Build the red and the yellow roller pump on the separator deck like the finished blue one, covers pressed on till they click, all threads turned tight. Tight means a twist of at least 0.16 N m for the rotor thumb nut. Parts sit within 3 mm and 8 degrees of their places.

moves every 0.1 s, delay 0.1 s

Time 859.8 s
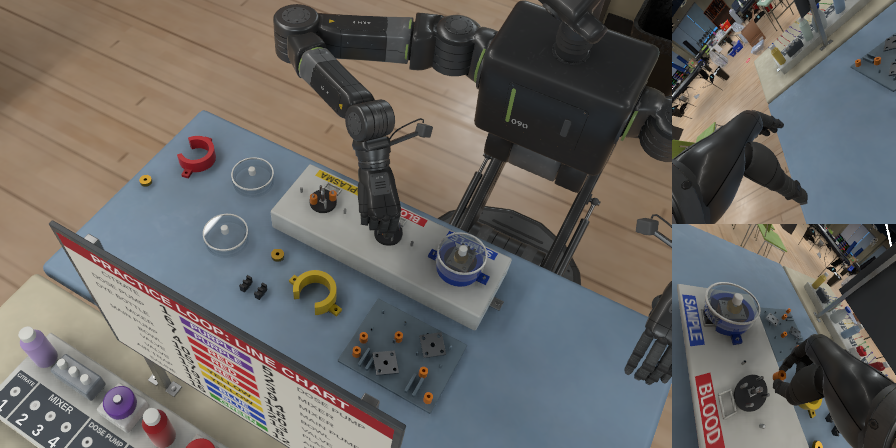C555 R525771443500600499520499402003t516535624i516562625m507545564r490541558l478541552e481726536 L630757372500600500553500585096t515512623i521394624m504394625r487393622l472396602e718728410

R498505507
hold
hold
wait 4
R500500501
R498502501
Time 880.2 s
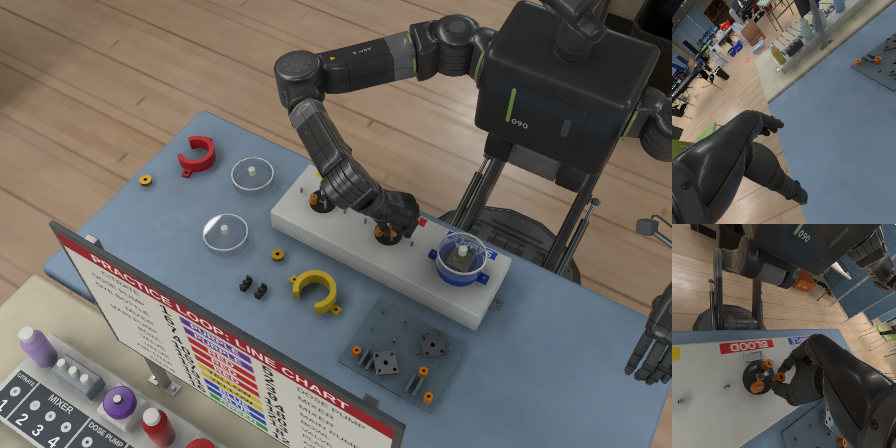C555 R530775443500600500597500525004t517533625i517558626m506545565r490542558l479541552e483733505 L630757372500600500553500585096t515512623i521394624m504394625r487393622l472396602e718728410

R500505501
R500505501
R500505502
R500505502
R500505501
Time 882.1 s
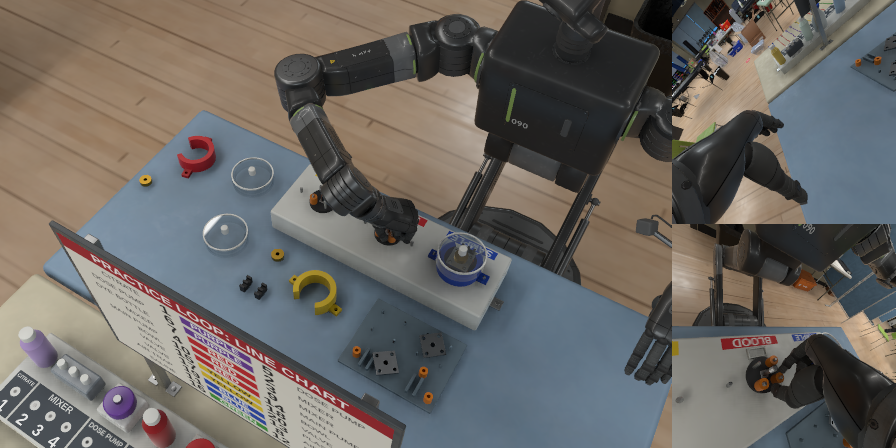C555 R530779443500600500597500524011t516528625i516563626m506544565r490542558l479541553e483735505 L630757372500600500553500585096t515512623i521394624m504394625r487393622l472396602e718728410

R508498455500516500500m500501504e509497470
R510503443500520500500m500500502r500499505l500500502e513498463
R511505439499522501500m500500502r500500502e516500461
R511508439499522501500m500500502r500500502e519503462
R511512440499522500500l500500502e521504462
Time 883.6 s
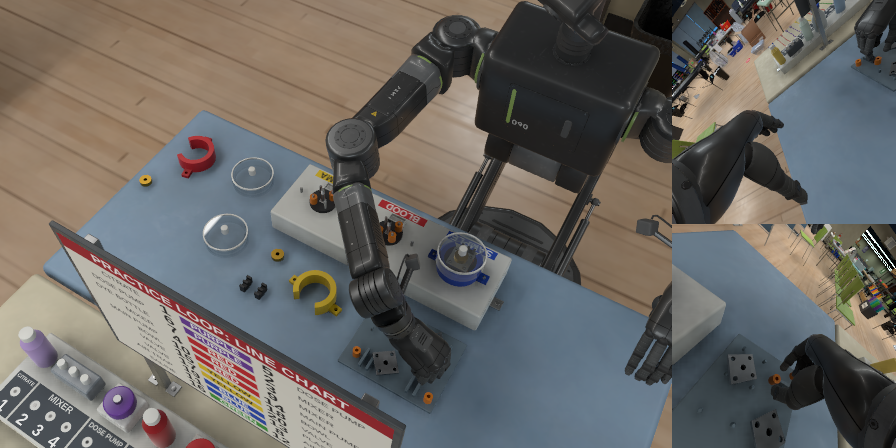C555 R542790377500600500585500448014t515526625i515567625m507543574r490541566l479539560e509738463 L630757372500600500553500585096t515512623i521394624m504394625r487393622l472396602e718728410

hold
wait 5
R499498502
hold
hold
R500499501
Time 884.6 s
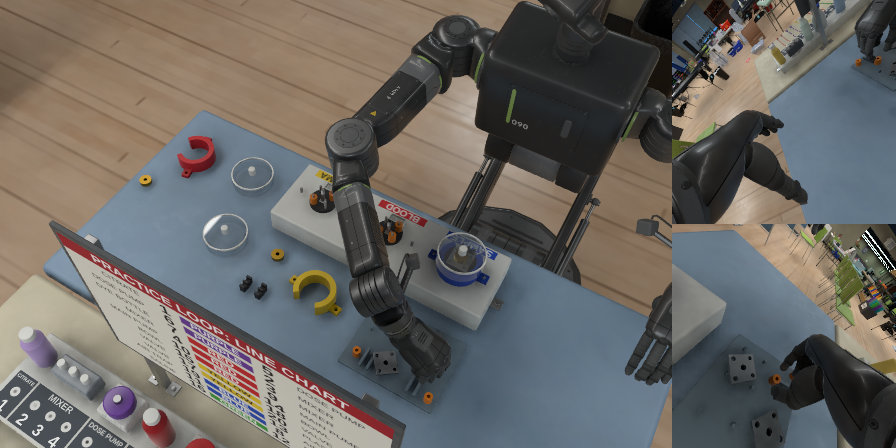C555 R542790377500600500585500448014t515526625i515567625m507543574r490541566l479539560e509738464 L630757372500600500553500585096t515512623i521394624m504394625r487393622l472396602e718728410

hold
R500502501
R501508500
R501512499
R501512500
R500508501
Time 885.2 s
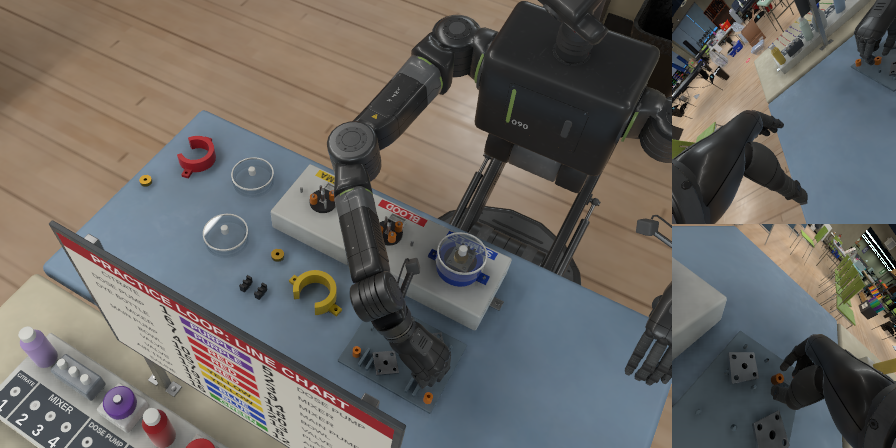C555 R542794376500600500585500448014t515526625i515567625m507543574r490541566l479539560e510740463 L630757372500600500553500585096t515512623i521394624m504394625r487393622l472396602e718728410

hold
hold
hold
Rt500507499i500496500
hold
Ri500496500
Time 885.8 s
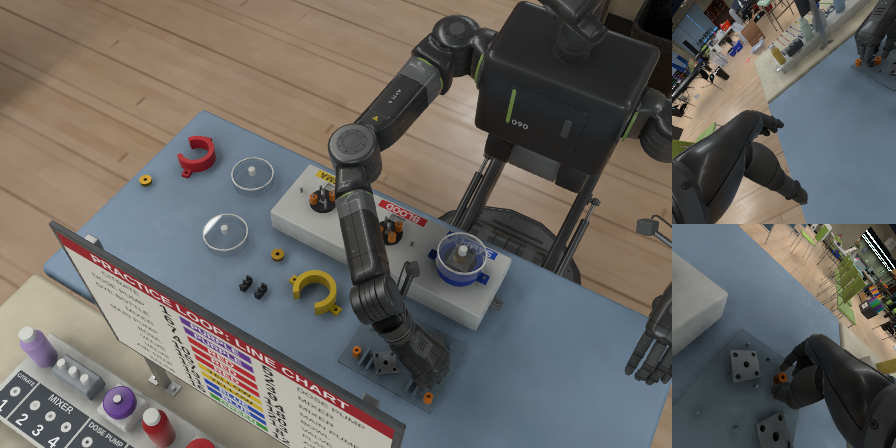C555 R542795377500600500585500448010t515529624i515565625m507543574r490541566l479539560e510741463 L630757372500600500553500585096t515512623i521394624m504394625r487393622l472396602e718728410

Rt500504500i500496500
Ri500496500
Rt499503500i500496500
Rt500501499i500498499
Rt501506498i501494498m500500498r500500498l500501498
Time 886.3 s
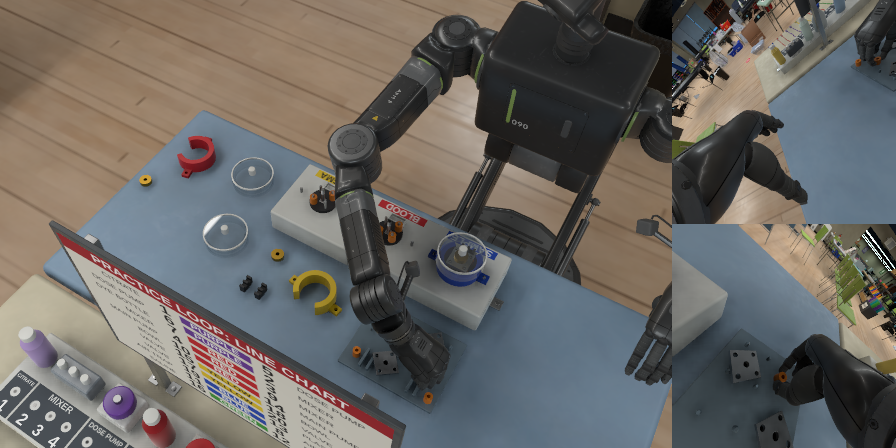C555 R542795376500600500585500448004t515534624i515561626m507543574r490541566l479539560e510741463 L630757372500600500553500585096t515512623i521394624m504394625r487393622l472396602e718728410

Rm500500497r500500497l501500497
Rt501507498m500500497
Rm500500497r500500497l500500497
Rm500500497r500500497
Rm500500497l500500498
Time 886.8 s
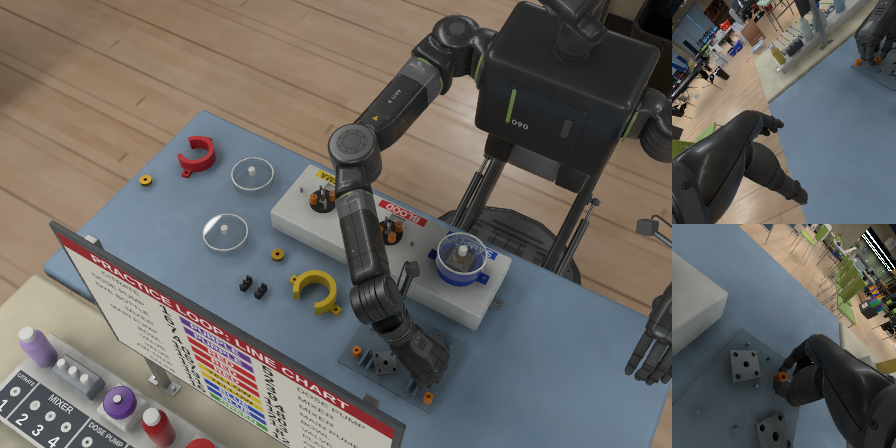C555 R542795377500600500585500448003t515535624i516560625m507544570r490540562l479539556e510741463 L630757372500600500553500585096t515512623i521394624m504394625r487393622l472396602e718728410

R500497502m500500497r500500497l500501498
R500487504
R498476509500498500500m500500497r500501498l500501498e492486505
R495472526500493500500e480485516
R491475545500487500500e470489528
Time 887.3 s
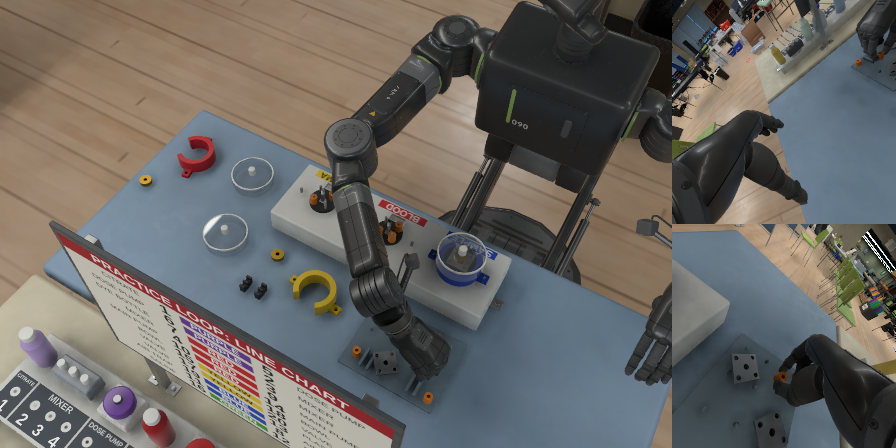C555 R542789379500600500586500450003t515535624i516561625m507544566r490541559l478540553e508738464 L630757372500600500553500585096t515512623i521394624m504394625r487393622l472396602e718728410

R488478558500483500500m500501499r499501499l500501499e466493537
R487477562500482500500e469493539
R488478563501482500500e473494540
R489478564501481500500e476494540
R488478564501481500500e479493540
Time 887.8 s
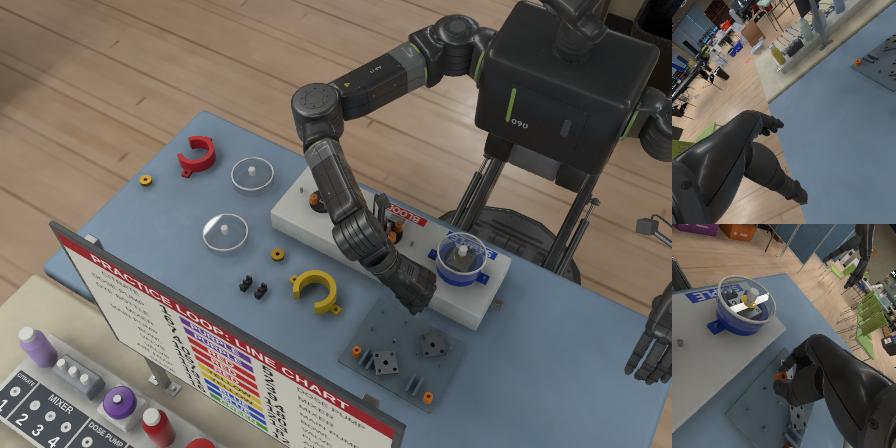C555 R536778408499600499597500477003t515535624i516561625m507545565r490542558l478541552e493734483 L630757372500600500553500585096t515512623i521394624m504394625r487393622l472396602e718727410

R487478564501481499500e482493540
R487478564501481499500e485493540
R488480563501481500500e487494540
R489490559501482500500e490497538
R490502554501484500500e493501536
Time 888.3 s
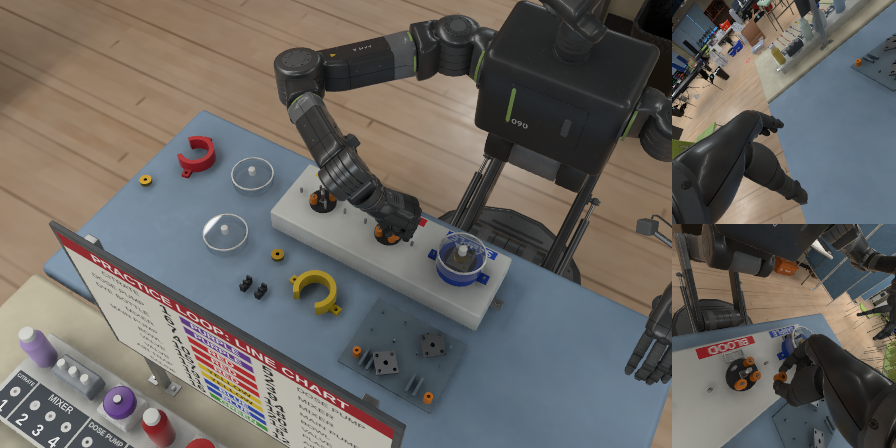C555 R530768440499600499600501510003t515535624i516561625m507545565r490542558l478541552e483730504 L630757372500600500553500585096t515512623i521394624m504394625r487393622l472396602e718728410

R493511538501489499500
R496515522501493499500
R498512510
hold
hold
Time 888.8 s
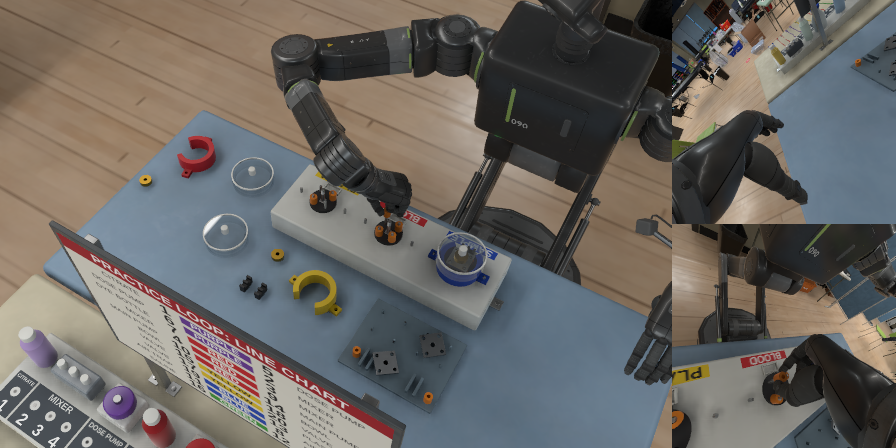C555 R527773454500600499597500524003t515535624i516561625m507545565r490542558l478541552e481732517 L630757372500600500553500585096t515512623i521394624m504394625r487393622l472396602e718728410

hold
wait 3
R500500500
R500502500
R500504500
R500505501500500501500
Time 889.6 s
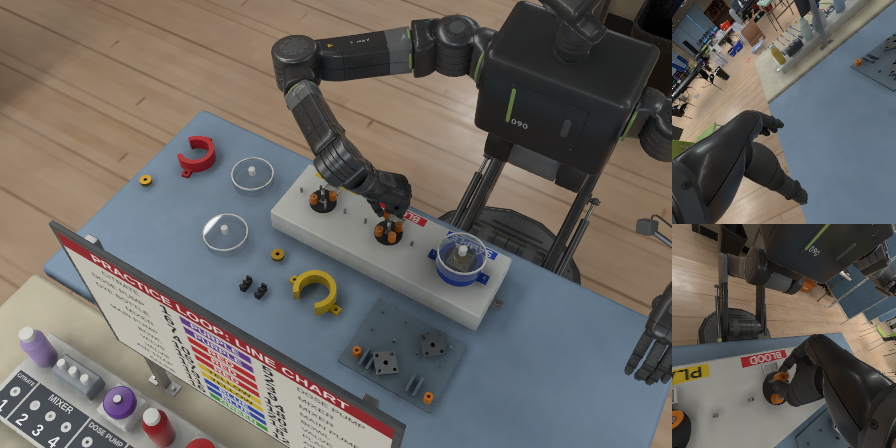C555 R527774454500600500597500524003t515535624i516561625m507545565r490542558l478541552e481732517 L630757372500600500553500585096t515512623i521394624m504394625r487393622l472396602e718728410

R500505501
R500505501
R500505501
R500504501
R500504501
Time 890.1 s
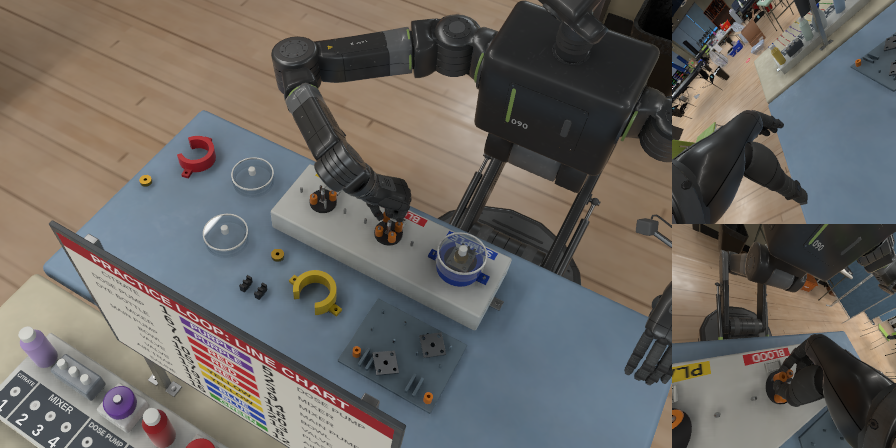C555 R527777454500600500597501524003t515535624i516561625m507545565r490542558l478541552e481733517 L630757372500600500553500585096t515512623i521394624m504394625r487393622l472396602e718728410

R500504501
R500505501
R500504501
R500505501
R500505501
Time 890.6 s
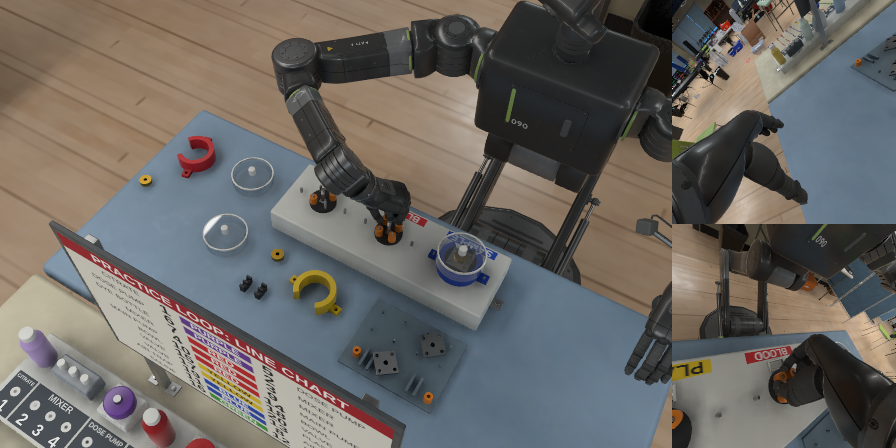C555 R527779454500600500597500524003t515535624i516561625m507545565r490542558l478541552e481734517 L630757372500600500553500585096t515512623i521394624m504394625r487393622l472396602e718728410

R500503501t502505499
hold
R500500501
hold
hold
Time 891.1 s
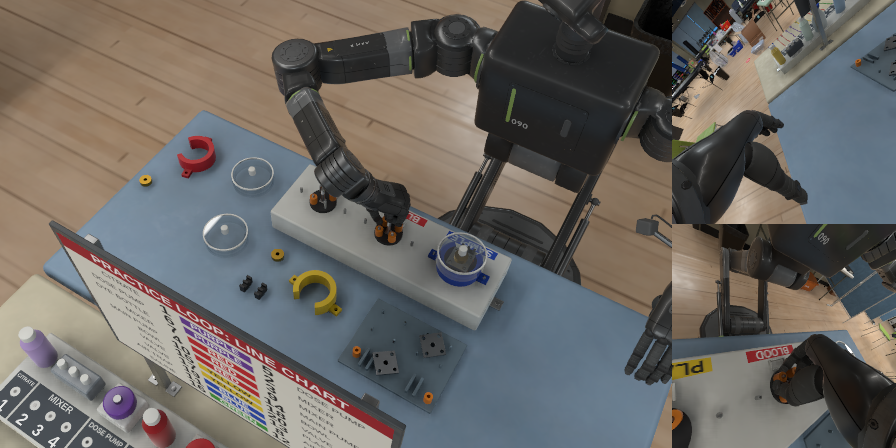C555 R527780454500600500597500524003t516534624i516560625m507545565r490542558l478541552e481735517 L630757372500600500553500585096t515512623i521394624m504394625r487393622l472396602e718728410

R500499501t500504499
Rt500501500i500498500
Rt500499500i500501500
R500498501t500499500i500501500
Rt500498500i500502500
R501496501t501498500i500503500
R501488500500501500500t501496500i500504500
R501478495500503500500t500496500m500500502r500499503l501498502
R504475479500512500500t499496500m499501504r500499505l500499503e501489487
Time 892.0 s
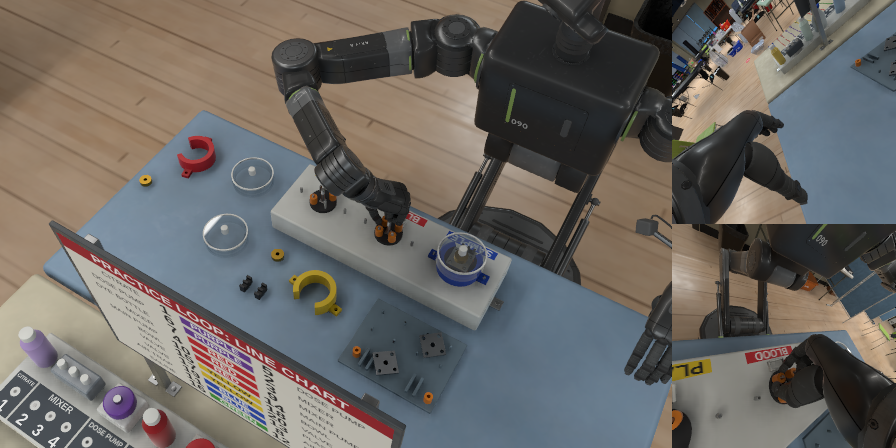C555 R527778454500600500597500523009t516531624i516564625m507545565r490542558l478541552e481734517 L630757372500600500553500585096t515512623i521394624m504394625r487393622l472396602e718728410

R507479462500523500500m499499506r500499503l500500504e502490480
R510492449500531500500i499501500m500500504r500500502l500499503e503495477
R511506442500535500500r500500502l500500502e505501474
R511512438499537500500m500500502l500500502e507503472
R511514439499538500500r500500502l501500502e508502471
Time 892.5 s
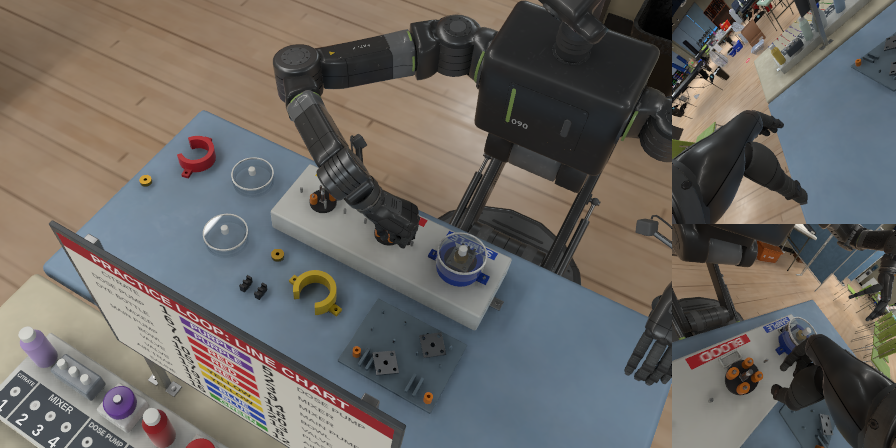C555 R531772433500600501599501483014t516527624i515567625m507544570r490541562l478540557e483731506 L630757372500600500553500585096t515512623i521394624m504394625r487393622l472396602e718728410

R512514439499538500500m500500502r500500502e510500469
R512514438498538500500m500500502
R511513439498537501500r500500502l500499501
R511514440498537501500m500500502
R511513439498537500500
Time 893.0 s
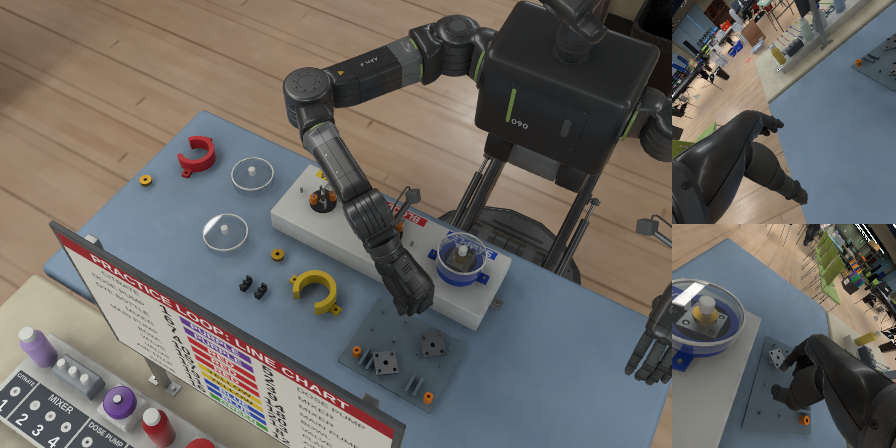C555 R537780401500600501567501425014t515527624i515567625m506544573r490541565l479539559e489731489 L630757372500600500553500585096t515512623i521394624m504394625r487393622l472396602e718728410

R511513439498537500500
R510512444499535501500e536496454
R509511450499531501500e538497458
R507511463498524501500
R504511477498515501500
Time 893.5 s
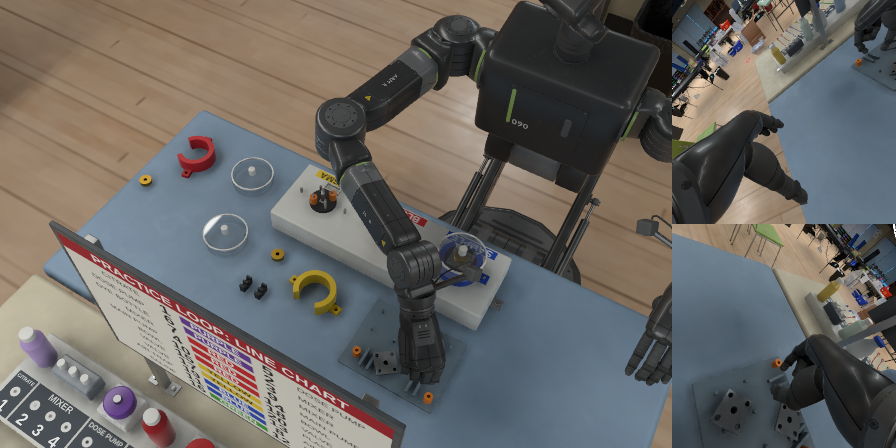C555 R542786371500600501511501401014t515527624i515567625m507544574r490541566l478539559e505729466 L630757372500600500553500585096t515512623i521394624m504394625r487393622l472396602e718728410

R501507490499508501500
hold
hold
hold
hold
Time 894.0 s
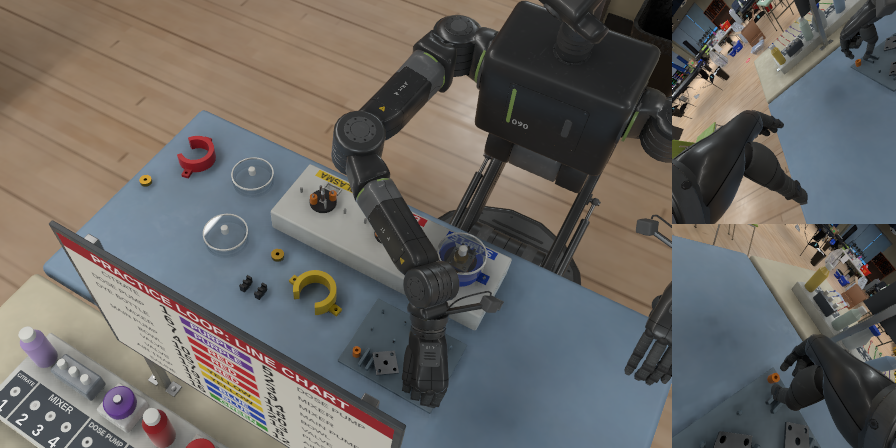C555 R543790365500600500497500400014t515527624i515567625m507544574r490541566l478539559e511731461 L630757372500600500553500585096t515512623i521394624m504394625r487393622l472396602e718728410

hold
hold
R500505499
R501511498
R501513498
R500510500
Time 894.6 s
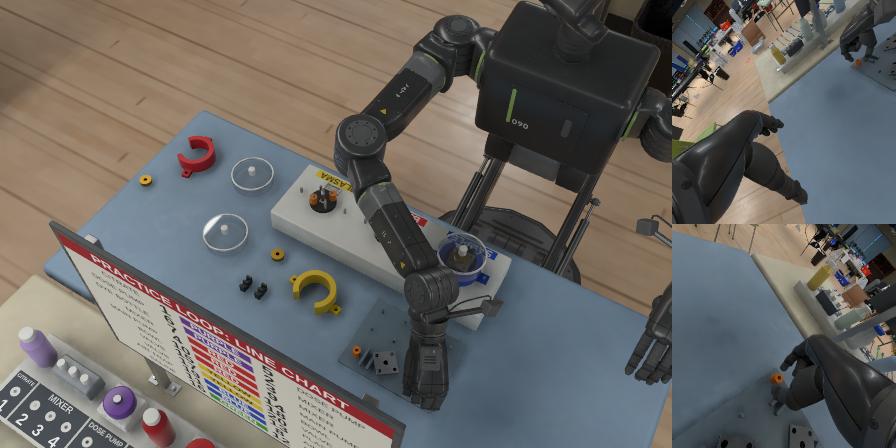C555 R544793364500600500497500400014t515527624i515567625m507544574r490541566l478539559e512732460 L630757372500600500553500585096t515512623i521394624m504394625r487393622l472396602e718728410

R500506501
R500502502
hold
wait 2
Rt499504500i500495500
hold
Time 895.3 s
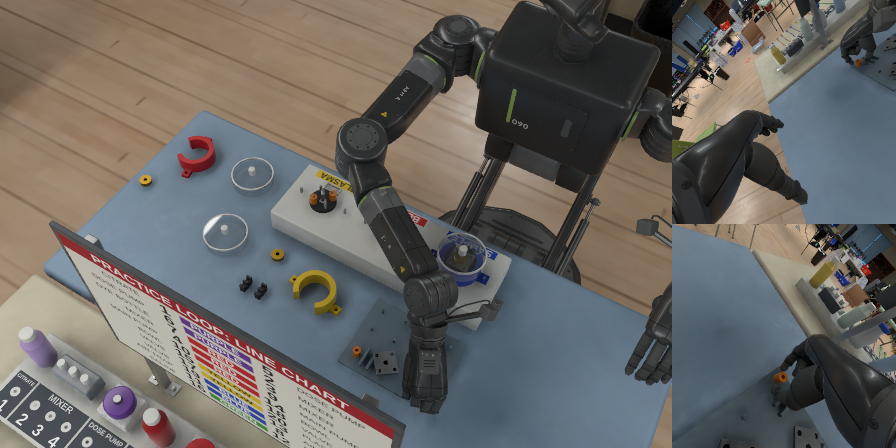C555 R543795364500600500497500400014t515527624i515567625m507544574r490541566l478539559e513734460 L630757372500600500553500585096t515512623i521394624m504394625r487393622l472396602e718728410

Rt500504500i501495500
Rt500504500i501495500
Rt500504500i500495500
Rt500504500i500495500
Rt500502499i500497499
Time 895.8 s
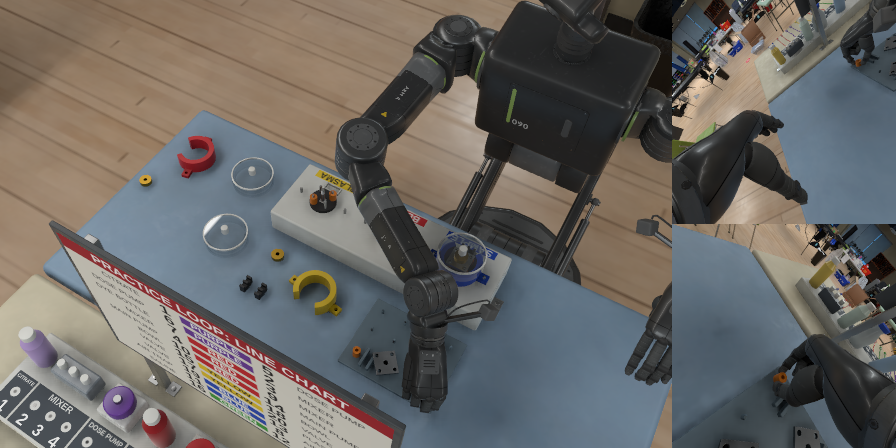C555 R543795364500600500497500400005t515532625i515560626m507544574r490541566l478539559e513734460 L630757372500600500553500585096t515512623i521394624m504394625r487393622l472396602e718728410

Rt501506498i501493497m500500498r500500498l501501498
Rt501507498m500500497r500500497
Rt501508498i501493498l501501497
Rm500500497r500500497
Rm500500497r500500497l500500498
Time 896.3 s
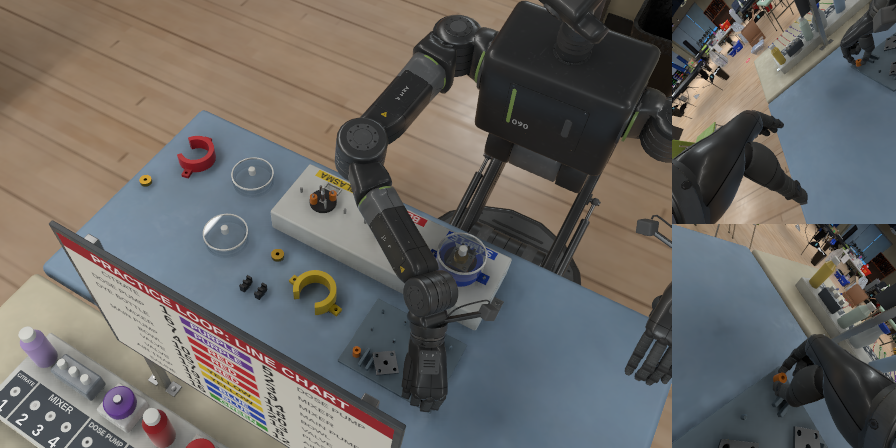C555 R543795364500600500497500400004t515533624i516559625m507544572r490541563l479540557e513734460 L630757372500600500553500585096t515512623i521394624m504394625r487393622l472396602e718728410

Rm500500497l500500498
R499497502500499500500m500500497r500500497l500500498
R498487505500497500500
R495478512500494500500m500500497r500501497l500501498
R486476528500486500500e472487524
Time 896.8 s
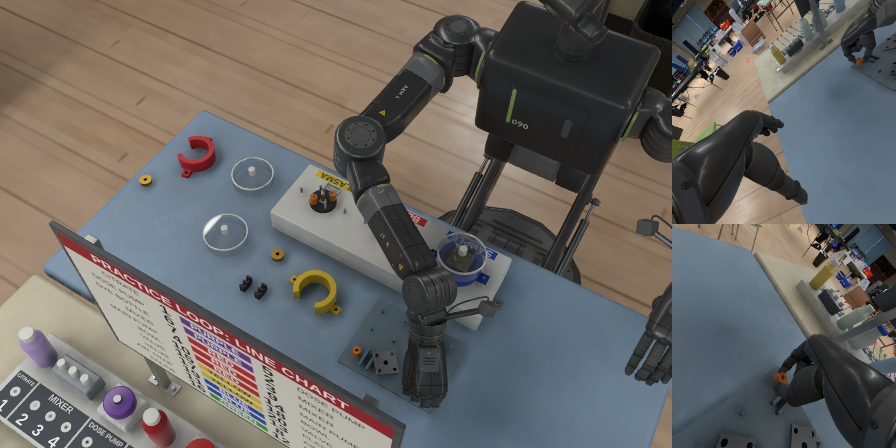C555 R543792365500600500500500400004t515533624i516559625m507544567r490541560l479540554e512733461 L630757372500600500553500585096t515512623i521394624m504394625r487393622l472396602e718728410

R479482545500478499500e460491539
R473486556500473499500
R471487560500470499500
R471487561500469500500
R472488562501468500500
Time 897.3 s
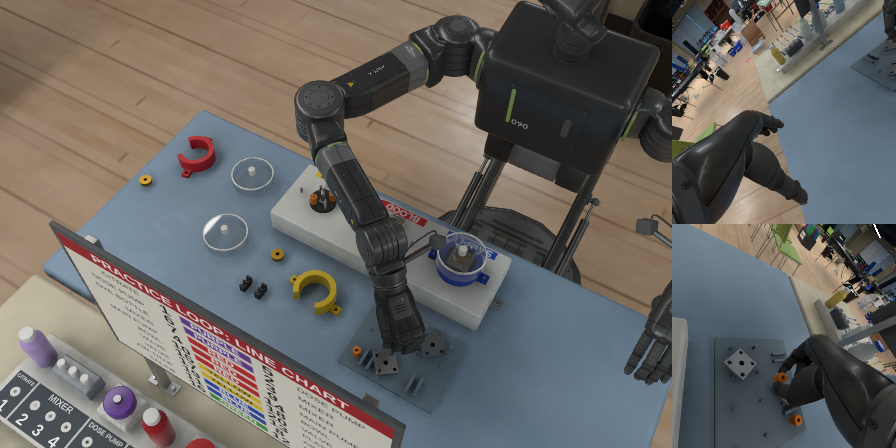C555 R531784389500600499540500408004t515533624i516559625m507544566r490541558l478541553e493730480 L630757372500600500553500585096t515512623i521394624m504394625r487393622l472396602e718728410

R472489562501468500500
R471489561501468499500e485503543
R471489561501468499500e488500541
R471488561501468499500e491499538
R471489562501468500500e493499535
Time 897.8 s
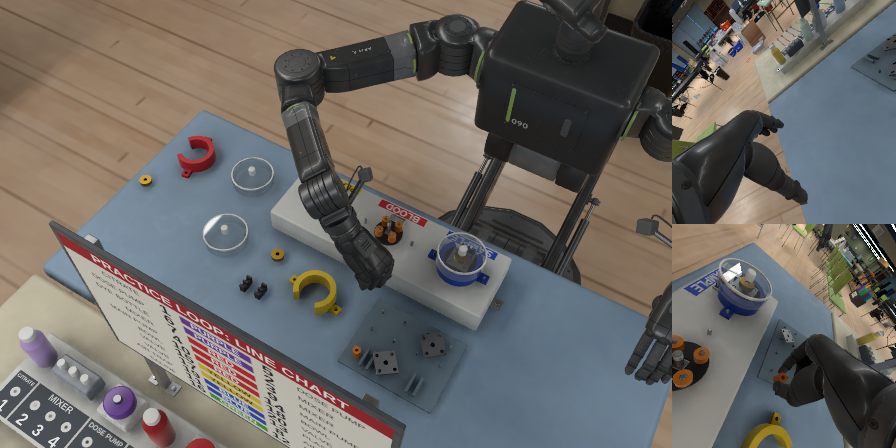C555 R517779420499600499583500444004t515533624i516559625m507544566r490541558l478541553e483732505 L630757372500600500553500585096t515512623i521394624m504394625r487393622l472396602e718727410

R472488561501469500500e495497532
R472488561501469500500e497496530
R472488560502469499500e499497527
R473489557502470499500e500495526
R476492552501473500500
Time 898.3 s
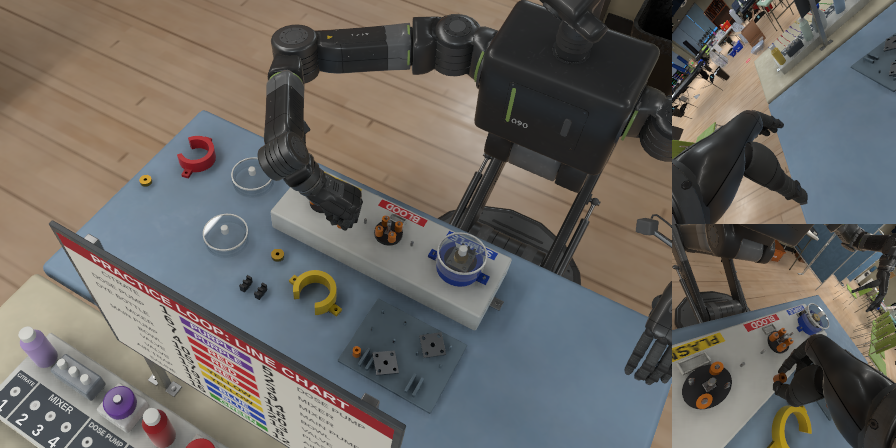C555 R503773451500600499600500495004t515533624i516559625m507544566r490541558l478541553e481730523 L630757372500600500553500585096t515512623i521394624m504394625r487393622l472396602e718727410

R482498538501480500500
R489504524502488500500
R495505511502494500500
hold
R500499501
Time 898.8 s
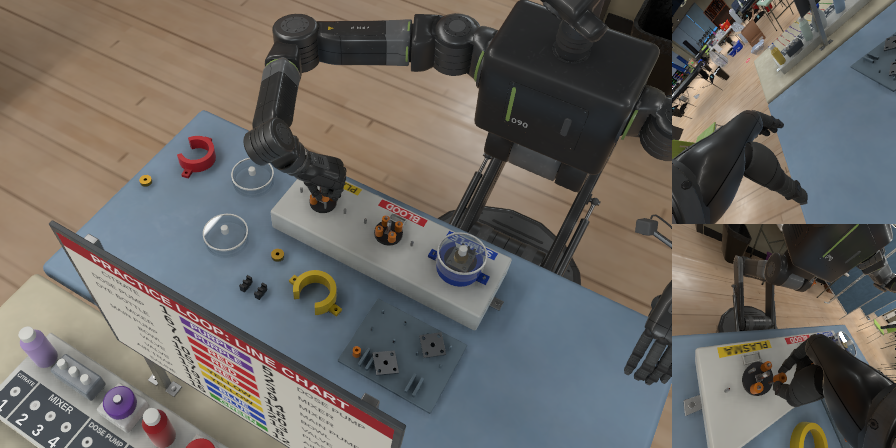C555 R496773464500600500598500520004t515533624i516559625m507544566r490541558l478541553e481730531 L630757372500600500553500585096t515512623i521394624m504394625r487393622l472396602e718727410

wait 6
R501499501
hold
hold
hold
R501501500
R501503500
R500504500
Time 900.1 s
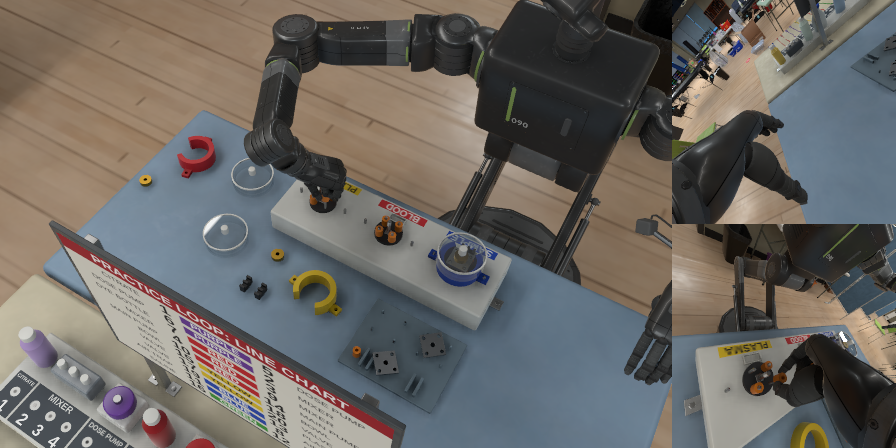C555 R496773464500600500598500520004t515533624i516559625m507544566r490541558l478541553e481730531 L630757372500600500553500585096t515512623i521394624m504394625r487393622l472396602e718727410

R500505501
R500505501
R501505501
R501505501
R501505501
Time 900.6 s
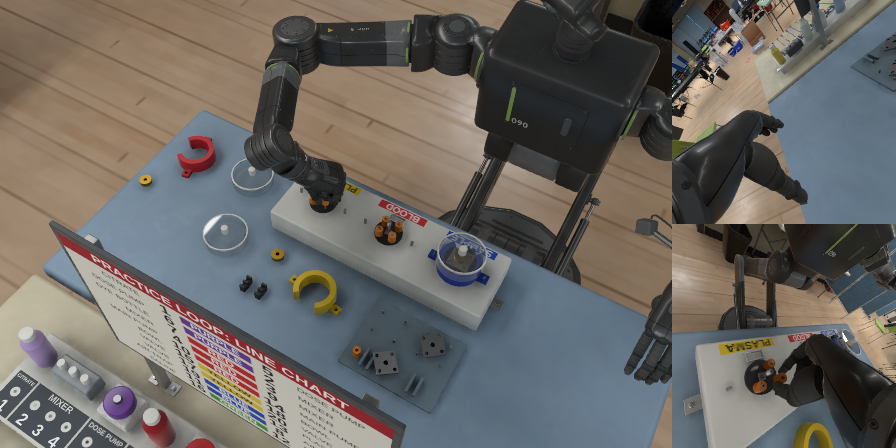C555 R496777464500600500598500520004t515533624i516559625m507544566r490541558l478541553e481731530 L630757372500600500553500585096t515512623i521394624m504394625r487393622l472396602e718727410

R500505501
R500505501
R501505501
R501505501
R500504501
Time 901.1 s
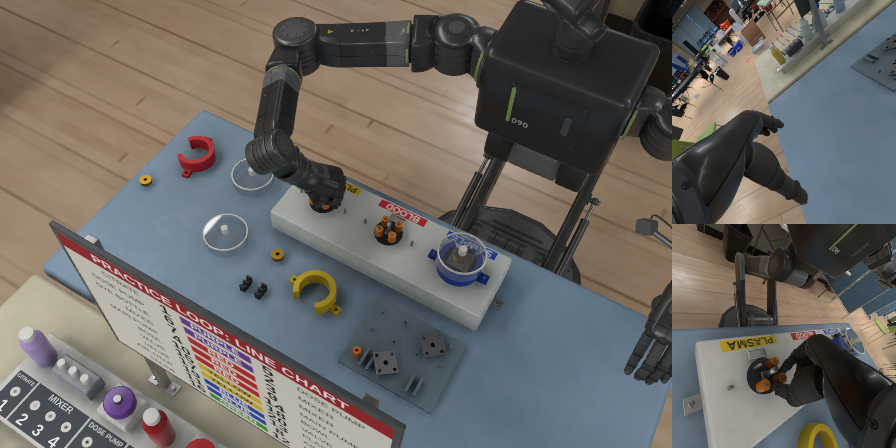C555 R496780464500600500598500520004t515533624i516559625m507544566r490541558l478541553e481732531 L630757372500600500553500585096t515512623i521394624m504394625r487393622l472396602e718727410

R500502501
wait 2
Rt501504499i501496499m500500499
R501499500t500501500i500499500m500500499
R501498500t500499500i500501500m500500501
Rt500498500i500502500m500500501
R500498501t500498500i500502500
R500497501t500497500i499503500
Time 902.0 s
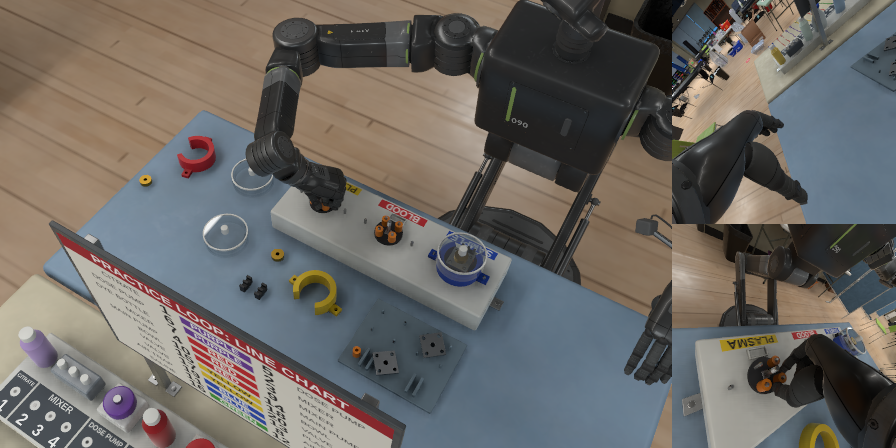C555 R496780464500600500598500520006t515531624i516560626m507544566r490541558l478541553e481732530 L630757372500600500553500585096t515512623i521394624m504394625r487393622l472396602e718727410

R501489498499503500500t500496500i499506500m500500502r500500502l500500502
R502483492499508500500m500499505r500500504l500500503
R505487479500518500500r500499503l500499503
R508496467500529500500m499499505r500500502l500500503e499498492
R509502459500536500500r500500502e499499493
